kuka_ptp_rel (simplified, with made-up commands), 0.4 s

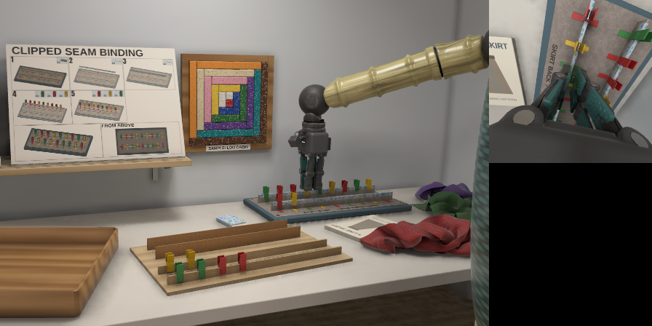R joints 104 27 60 77 108 71 -40, 893 -139 870, 1 0 -100, 100 -10 1, 11. Torso joints 602. Base. Camera -306 699 1200, 87 -46 -19, -46 -89 2

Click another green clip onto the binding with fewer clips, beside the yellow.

PTP_REL {A1 -1.21, A2 -0.38, A3 -0.48, A4 -0.50, A5 -0.38, A6 -0.81, A7 0.27}
GRIP(0.1)
